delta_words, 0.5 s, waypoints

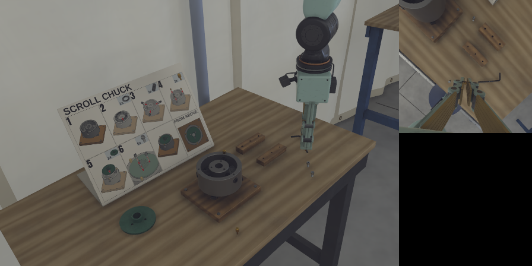R 266 652 891, 0 100 1, 20 -1 98, 7. Camera 1597, -5 56 83, 100 8 0

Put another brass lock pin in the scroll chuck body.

R left 160 up 58 near 110 ccw 17 close 7
